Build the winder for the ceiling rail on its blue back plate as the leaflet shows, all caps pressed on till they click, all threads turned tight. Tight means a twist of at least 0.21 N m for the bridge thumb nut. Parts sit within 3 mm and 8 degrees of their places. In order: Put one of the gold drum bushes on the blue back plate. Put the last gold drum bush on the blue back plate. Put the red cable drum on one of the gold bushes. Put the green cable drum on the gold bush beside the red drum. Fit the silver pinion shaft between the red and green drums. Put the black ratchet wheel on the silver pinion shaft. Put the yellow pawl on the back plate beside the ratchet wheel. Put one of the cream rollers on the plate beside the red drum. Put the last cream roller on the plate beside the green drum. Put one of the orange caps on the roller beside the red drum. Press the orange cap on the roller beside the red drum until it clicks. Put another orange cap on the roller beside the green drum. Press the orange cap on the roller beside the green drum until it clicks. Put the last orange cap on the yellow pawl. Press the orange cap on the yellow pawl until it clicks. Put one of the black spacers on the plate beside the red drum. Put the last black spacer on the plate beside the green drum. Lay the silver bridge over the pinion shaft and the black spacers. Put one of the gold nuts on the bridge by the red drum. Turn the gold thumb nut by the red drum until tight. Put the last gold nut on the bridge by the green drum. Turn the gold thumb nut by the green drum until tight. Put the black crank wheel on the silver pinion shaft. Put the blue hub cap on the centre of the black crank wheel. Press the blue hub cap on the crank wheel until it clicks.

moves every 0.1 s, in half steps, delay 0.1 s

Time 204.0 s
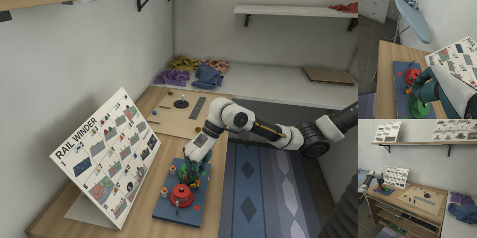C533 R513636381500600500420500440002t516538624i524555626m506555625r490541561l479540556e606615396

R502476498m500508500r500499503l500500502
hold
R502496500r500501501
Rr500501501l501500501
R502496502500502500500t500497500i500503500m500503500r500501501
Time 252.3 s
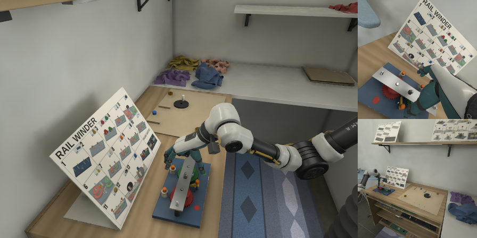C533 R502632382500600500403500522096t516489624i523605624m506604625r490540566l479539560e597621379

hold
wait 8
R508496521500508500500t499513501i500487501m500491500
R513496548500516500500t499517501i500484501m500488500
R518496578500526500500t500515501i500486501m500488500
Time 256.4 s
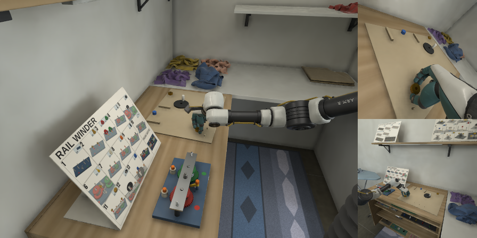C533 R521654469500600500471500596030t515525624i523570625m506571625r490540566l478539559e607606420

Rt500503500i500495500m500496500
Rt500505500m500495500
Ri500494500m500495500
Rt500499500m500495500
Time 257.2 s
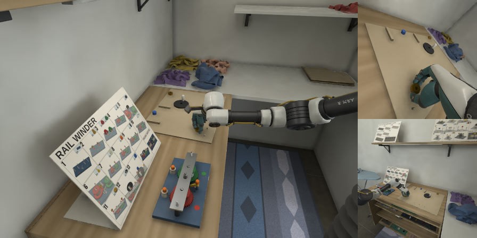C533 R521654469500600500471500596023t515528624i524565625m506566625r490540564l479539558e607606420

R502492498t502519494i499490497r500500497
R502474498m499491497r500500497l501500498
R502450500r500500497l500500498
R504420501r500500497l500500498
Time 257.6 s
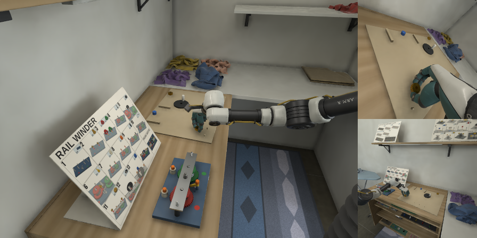C533 R521651468500600500471500596022t515529624i524565625m506566625r490540561l479539555e607605421

R504402499r500501497l500501498
R502410500
R502434498
R502466498t502518495r499501499l500501498
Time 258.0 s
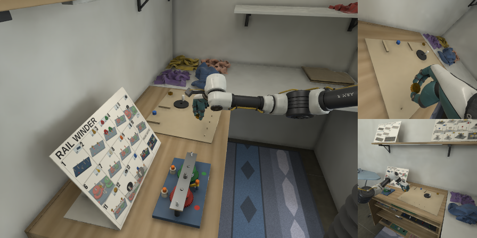C533 R521633469500600500471500596022t515529624i524565625m506566625r491541558l479540553e608597428

R502486498
hold
Rr500501499l500501499
R501496496
R498496476500492500500
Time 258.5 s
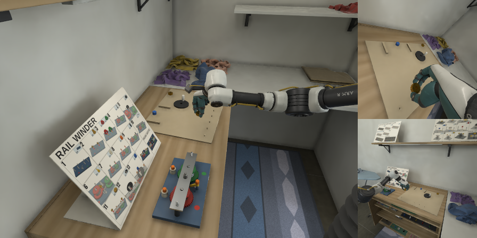C533 R521632469500600500471500596022t515529624i524565625m506566625r490542556l478542551e608597429

R491496453500484500500
R486494423500474500500
R480494402498466500500
R478496390498460500500
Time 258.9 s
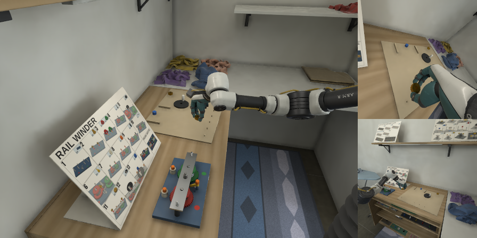C533 R518631454500600500455500589022t515529624i524565625m506566625r490542556l478542551e609601426

R477496388500460500500
R477496386500460500500
R477496388500460500500
R478496390500460500500
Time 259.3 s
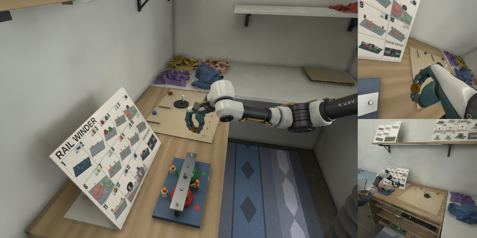C533 R514631434500600500434500575022t515529624i524565625m506566625r490542556l478542551e608607419

R475496389498460500500
R475496389498460500500
R477496388498462502500
R478496390500462502500
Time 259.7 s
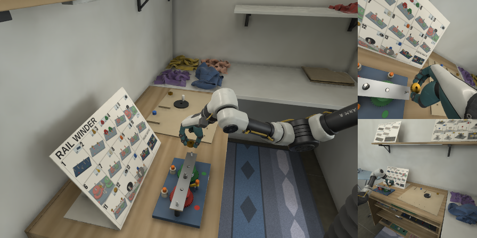C533 R508631408500600500413500550022t515529624i524565625m506566625r490542556l478542551e602617400

R478494390500460500500
R478494390500460500500
R478496390500462500500
R479498388498462500500
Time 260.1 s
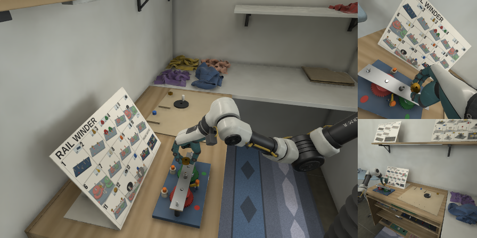C533 R503631385500600500403500523022t515529624i524565625m506566625r490542556l478542551e597620381

R478496390498462500500
R478496390498460502500
R480498400500464502500
R488508425500474500500
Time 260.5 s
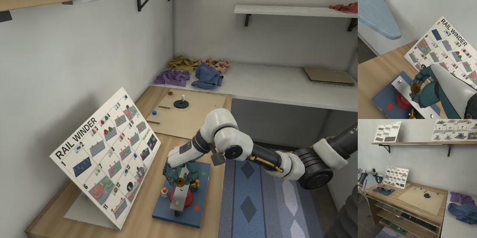C533 R498631362500600500400500495022t515529624i524565625m506566625r490542556l478542551e593619365

R494516454500484500500
R499514482
hold
R502496500
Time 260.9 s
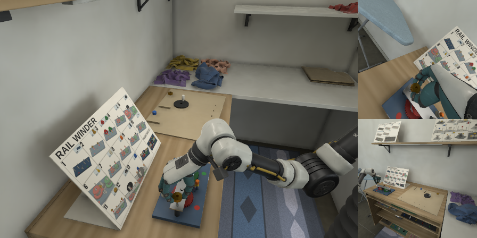C533 R496634356500600500401500488022t515529624i524565625m506566625r490542556l478542551e592618362

hold
hold
R504504497
R504510497
R502514498
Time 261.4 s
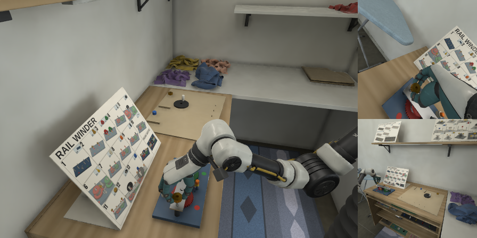C533 R497635356500600500401500488022t515529624i524565625m506566625r490542556l478542551e593618361

R502510498
R502506498
hold
hold
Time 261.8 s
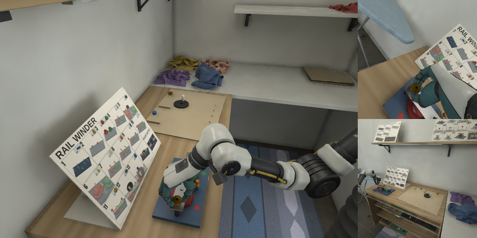C533 R496638356500600500401500488022t515529624i524565625m506566625r490542556l478542551e594619361

Ri498489497m501491497r500501499
hold
R502502500
R504508499
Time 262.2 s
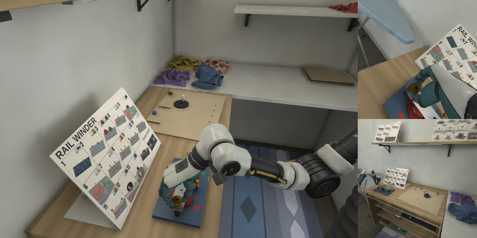C533 R496638356500600500401500488022t515528624i524565625m507566625r490543556l478542550e594619361

R504508497
hold
R504498497
hold
Rt504522493i497488497m499490496
Rt504526491i497486496m499488495
R504498497500502500500i498486495
R504498497500520500500i498486495
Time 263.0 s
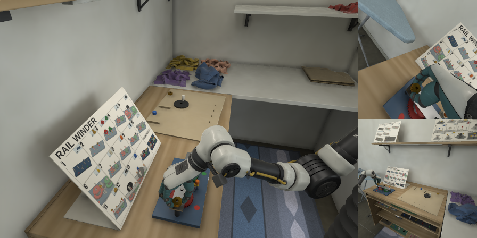C533 R496639356500600500401500488021t515529624i523565626m506566625r490543555l478542550e594620362

R504498497500544500500t505525491
R504498497500570500500
R504500497500588500500
R506498497500596500500t505524491
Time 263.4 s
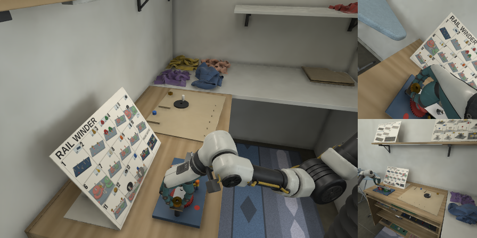C533 R496639356500600499403500525021t515529624i523565625m506566625r490543555l478542550e595618352

R506498497502598500500
R504500497502598498500t504523492
R504498497500598498500
R506498497500598500500
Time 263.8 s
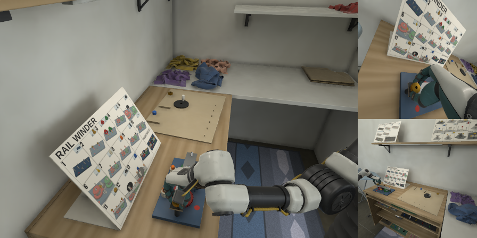C533 R496640356500600499442500581021t516529624i524566625m506566625r490543555l478542550e587610344

R506498497500596500500
R506498497500580498500
R506498497500562498500t501523492
R506498497500534498500
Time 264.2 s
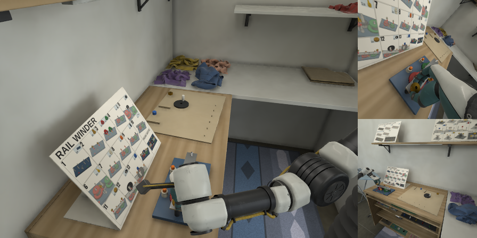C533 R496640356499600499495500600021t517529624i524566625m506566625r490543555l478542550e578599342

hold
R506498497500502498500
hold
hold
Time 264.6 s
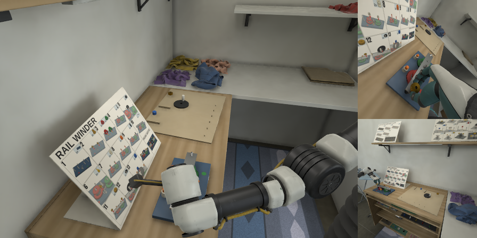C533 R496639356500600500510500600021t517529624i524566625m507565625r490543555l478542550e574593342

R504496499t500517495i498488497m500492497
R502494500500494500500t500506499i499496499m500497499
R502494500500474500500t500499500i500501500m500501500
R502494498500450500500t500498500i500504500m500503500
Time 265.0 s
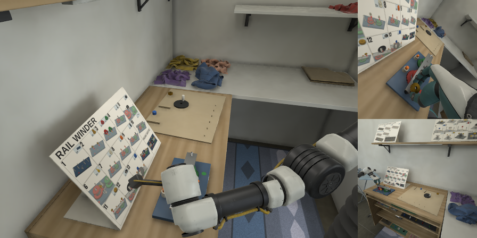C533 R496639356500600500502500600024t517528624i523567626m506567625r490543555l478542550e576596342

R502496500500426500500t500496500i500505500m500504500
R502496500500408502500
R504498501500398502500t500497500i500501500r500500501l500500501
R504496501500392502500t499498500r500499504l500498503
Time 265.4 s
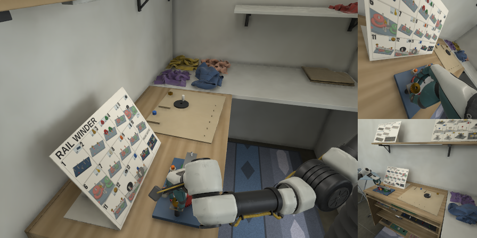C533 R496639356500600499452501588031t517524624i524571626m507570625r490543556l478542550e585607343

R502496502500392500500r500497505l501497504
R500496502500390502500t498499500r500498506l500499504
R500496500500390502500r500499503l500500503
R502496500500390502500t499500500r500500502l500500502
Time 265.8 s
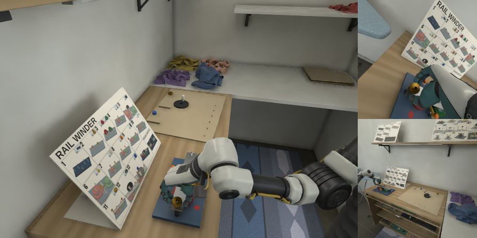C533 R496639357500600500404500527033t516523624i524571626m507571625r490540562l478540555e594618352

R502496500500390500500r500500502l501500502
R500496500500388500500
R500496498500390500500r500500502l500500502
R500496498498390498500r500500502l500500502
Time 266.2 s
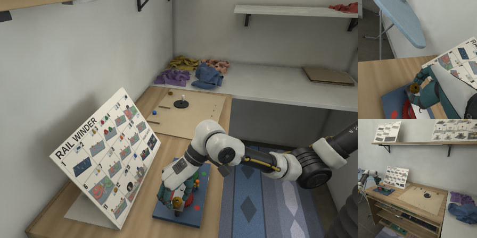C533 R496639357499600501419500442033t515523624i524571626m506571625r490540564l479540558e590616372

R500496498498392498500
R500494500498394498500t500503500i500497500m500498500l501499501
R502494500498408500500t500505500i500494500m500495500
R504492499498426500500t500505500i500494500
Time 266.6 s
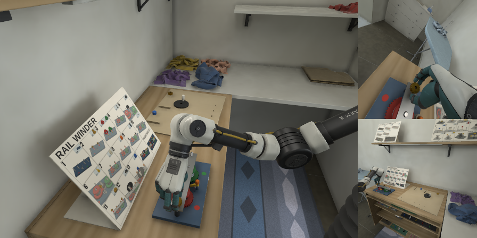C533 R495639357500600500479500402028t515525624i524568626m506568625r490540566l479539559e576602375

R504494499500454500500t500505500i500497500m500495500
R504494497500480500500t500510498i499493498m500496499
Rt502524492i498486496m499491496r500500497l500500498
Rt502526490i498485495m499490495
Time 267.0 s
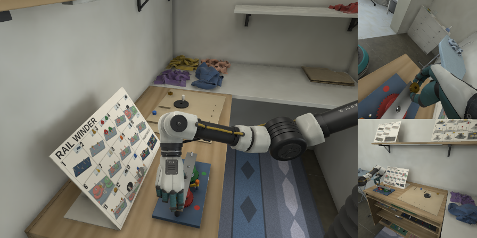C533 R496639357500600499501499400022t515528624i524566626m506564625r490540565l479539559e571595374

R504496499500518500500r500500497l501500497
R504494497500542500500r500500497
R504494499500570500500t504520493i498487496m500493497r500500497l501501497
R504496499500590500500t505521493r500500497
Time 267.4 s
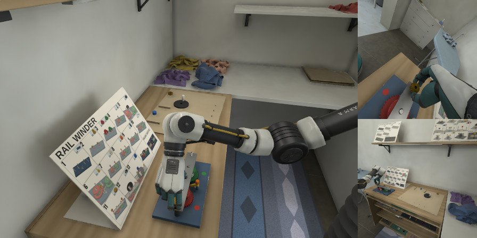C533 R496639357500600500481500402021t513529624i524566626m506564624r490540562l480539556e574600375

R504496499500604500500t504519494i498488496m500494498r500500497l500500498
R506496497500610500500t504521493i498487496m500493498r500501497l500500498
R503496495500612500500t504523492i498486495m500492497
R503496495500610500500t505526491i498484495m500490496l500501498
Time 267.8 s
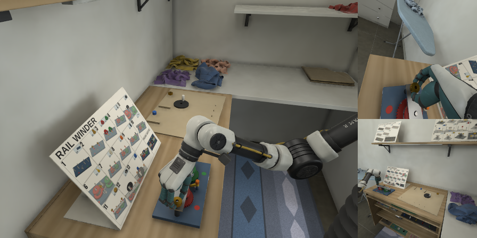C533 R496639357500600499419500442021t514529624i524566626m506564624r491540558l479539553e588615374

R503496495502610500500t506525491i498485495m500491496r499501499
R503496495502610500500l500501499
R503496495502612500500t506524491r499501499
R501496494502612500500
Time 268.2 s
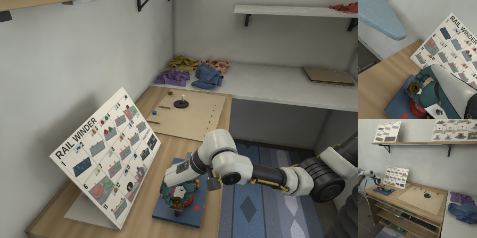C533 R497640357500600499404500527021t514529624i525566625m506563624r490541557l479541551e595619354

R501494494502610498500m500492497r500502499l500501499
R501494494502610498500
R499496494502608500500
R499494494502604500500
